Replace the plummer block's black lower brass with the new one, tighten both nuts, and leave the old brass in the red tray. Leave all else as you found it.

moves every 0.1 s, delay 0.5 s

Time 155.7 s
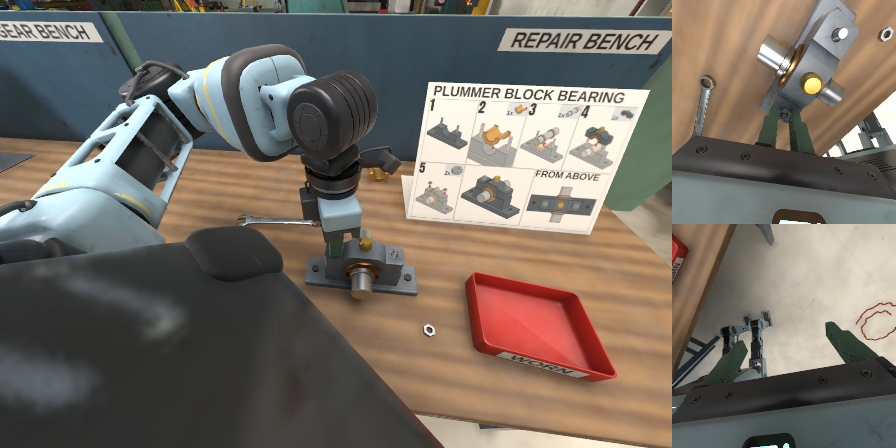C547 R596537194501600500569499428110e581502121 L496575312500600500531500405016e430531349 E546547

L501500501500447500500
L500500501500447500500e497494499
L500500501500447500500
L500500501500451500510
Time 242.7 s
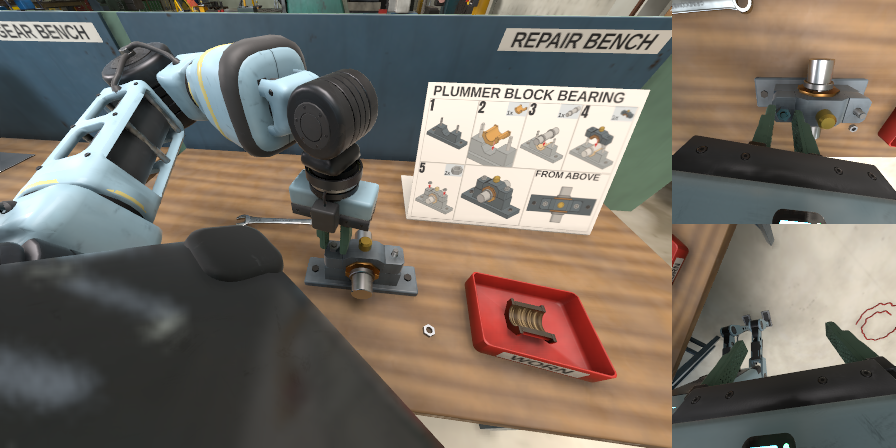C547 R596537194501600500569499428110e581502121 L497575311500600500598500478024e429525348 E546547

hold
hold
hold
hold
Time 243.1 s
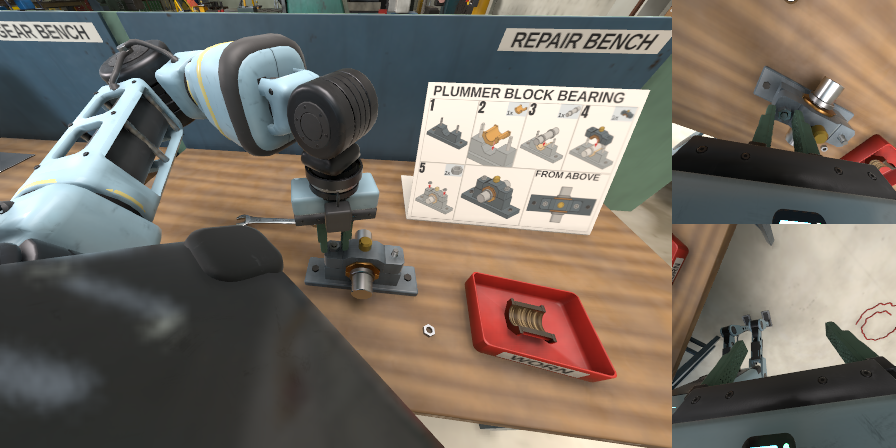C547 R596537194501600500569499428110e581502121 L497575311500600500599500515024e429525348 E546547

L500500500500500500494
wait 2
L500500500500522500500
L500500500500545500500e501501500
L500500500500552500500
L500500500500553500500
L500500500500553500500e501505501
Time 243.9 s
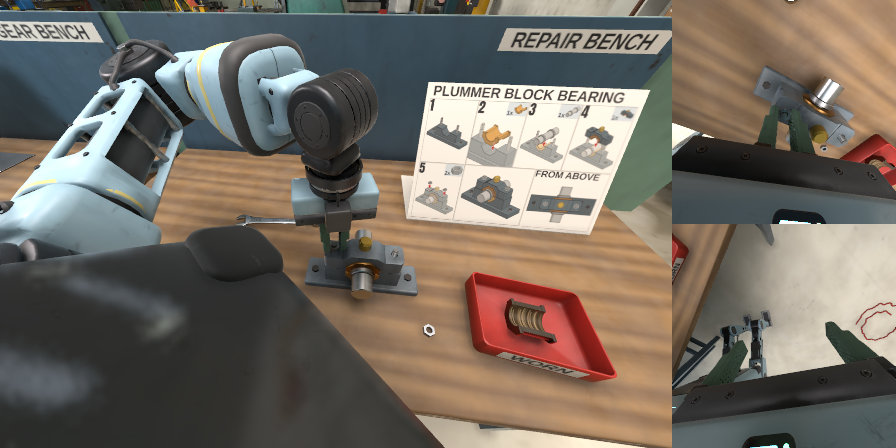C547 R596537194501600500569499428110e581502121 L497575311500600500599500515016e429525348 E546547

L501500500500553500500
L501500500499553500500e501501500
L501500500499553500500
L501500499500552499500
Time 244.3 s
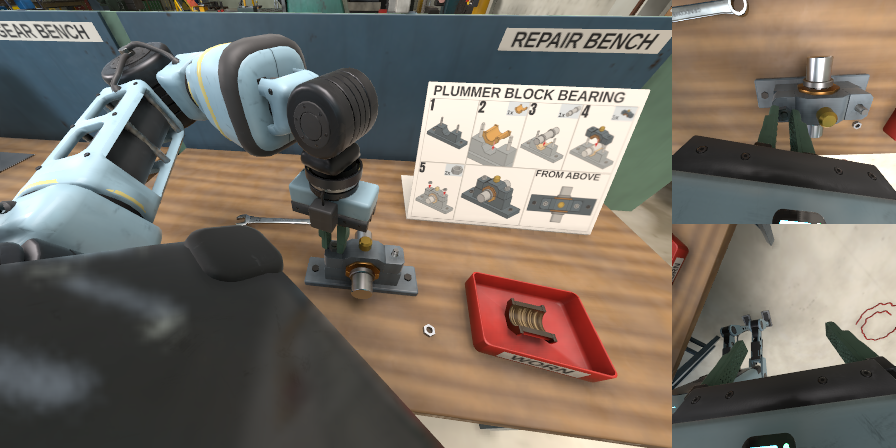C547 R596537194501600500569499428110e581502121 L497575311500600500588500453016e429525348 E546547

L501500499500553499500
L501500499499553500500e501504501
L501500499499553500500
L501500499500553499500
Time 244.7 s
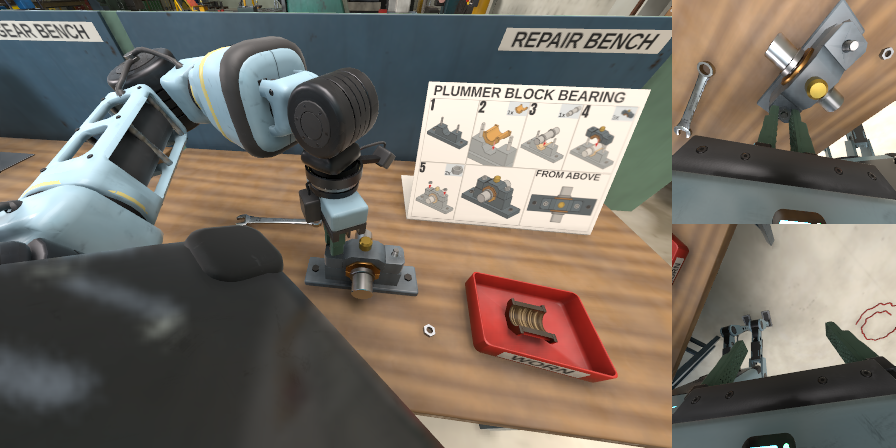C547 R596537194501600500569499428110e581502121 L496575312499600500527500404016e430527348 E546547

L501500499500553499500e501503500
L501500498499553500500
L501500498499553500500
L501500498499553500500e502502500
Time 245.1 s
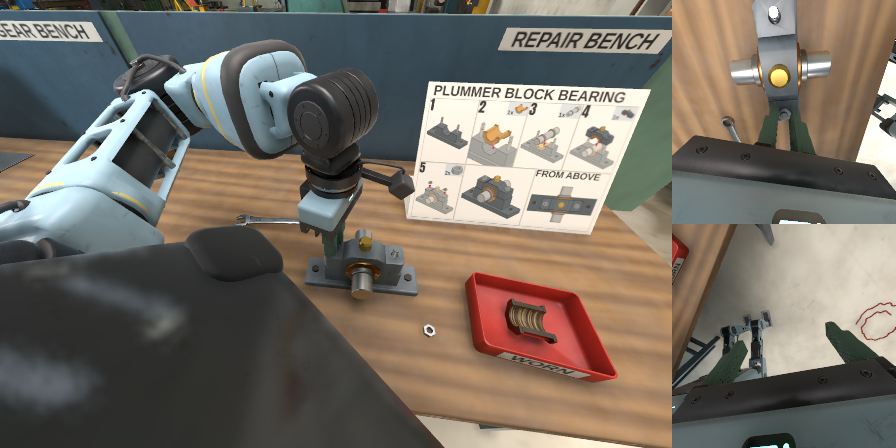C547 R596537194501600500569499428110e581502121 L496575312499600500450500413016e430529349 E546547

L500500498500553500500
L500500498499553499500
L500500498499553500500
L500500498500553500500e500502501
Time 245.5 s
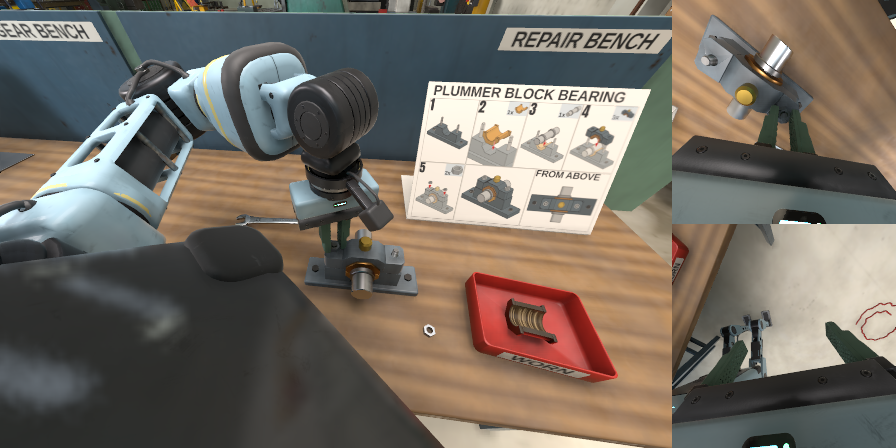C547 R596537194501600500569499428110e581502121 L496575312500600500403500476016e431531349 E546547

L500500498500553500500
L500500498499553500500
L500500498499553500500e502504500
L500500499500553500500
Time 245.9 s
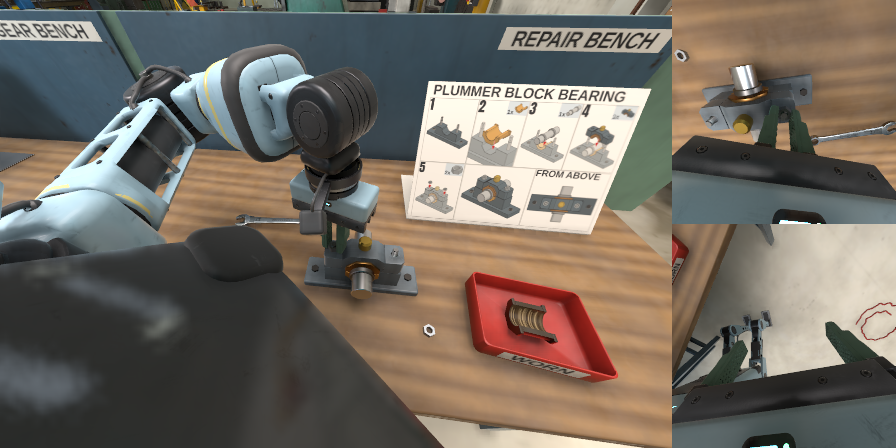C547 R596537194501600500569499428110e580502121 L496575312500600500415500553016e431533349 E546547

L500500499499549500510
L500500499499531500508
L500500499500511500500
hold
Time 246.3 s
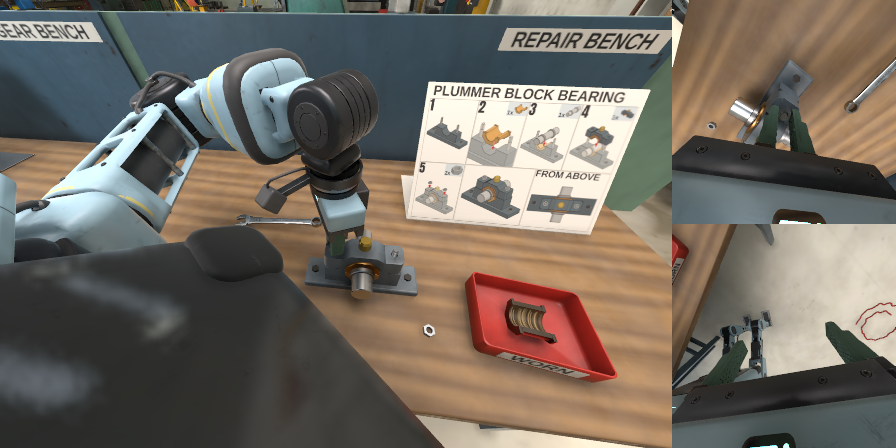C547 R596537194501600500569499428110e580502121 L497575312500600500480500598016e432535349 E546547

L500500500500496500500
L500500501500477500500e499495499
L500500501500457500500
L499500500500449500500
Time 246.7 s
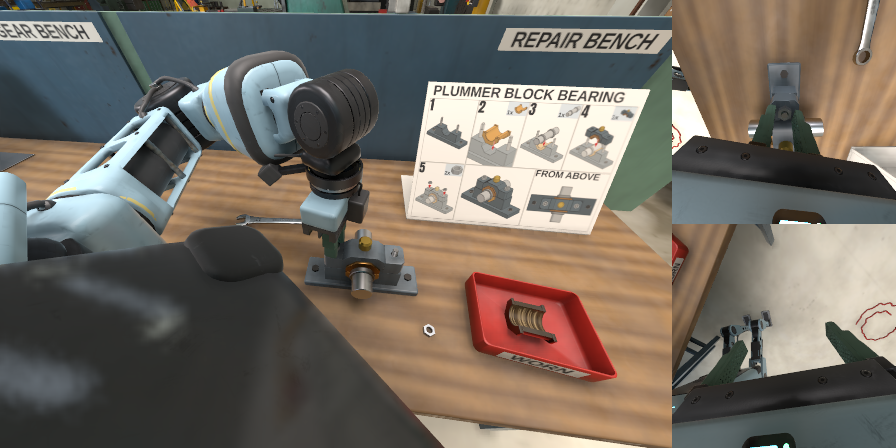C547 R596537194501600500569499428110e581502121 L497575311500600500537500593024e432536350 E546547

L499500500500448500500e498494499
L500500500500447500500
L500500500500447500500
L500500500500447501500
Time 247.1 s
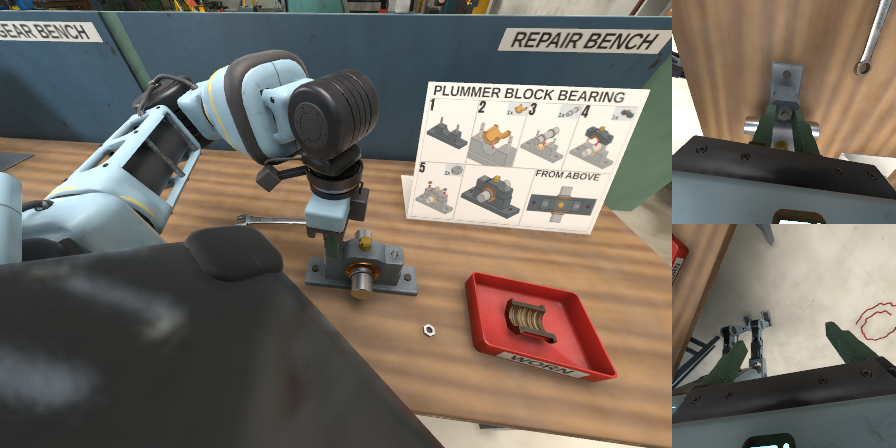C547 R596537194501600500569499428110e580502121 L497575312500600500514500599024e432536350 E546547

L500500500500447501500e501494500
L500500500500448500500
L500500500500447500500
L500500500500447500500e498495499
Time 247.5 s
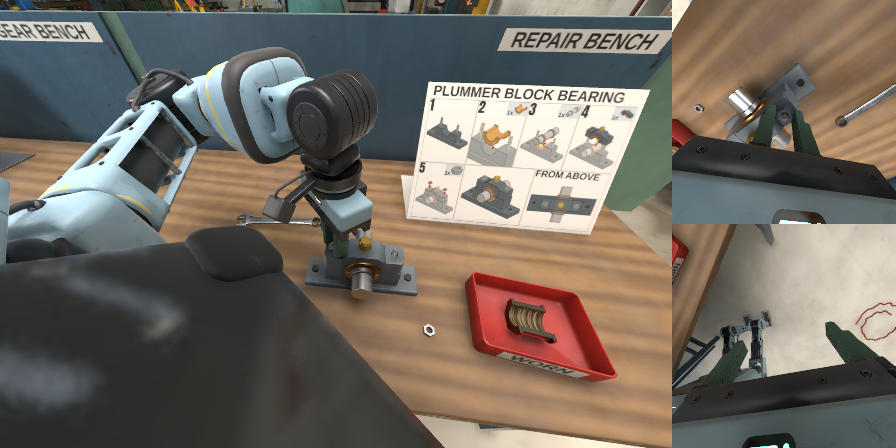C547 R596537194501600500569499428110e581502121 L497575312500600500438500579024e431534349 E546547

L500500500500447500500
L500500500500448500500
L500500500500448500500
L500499500500447500500e498494499
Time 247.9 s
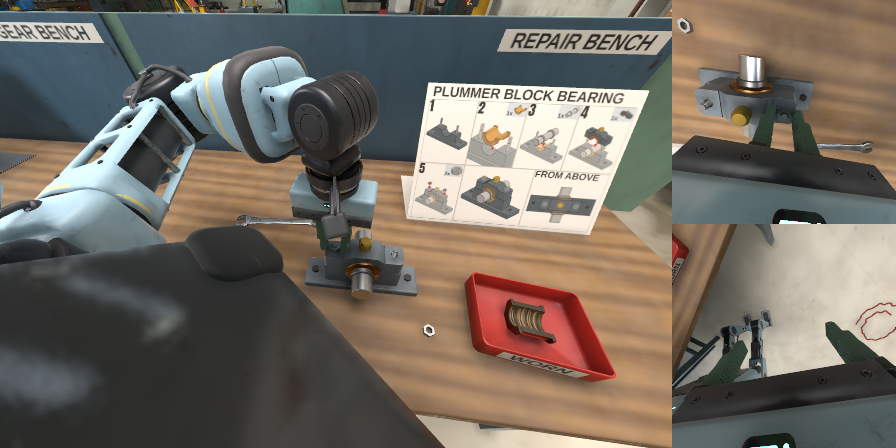C547 R596538194501600500569500428110e581502121 L497575312500600500401500510024e431532349 E546547

L500500500500447500500
L500500500500447501500
L500500500500447501500
L500500500500447500500e498495499
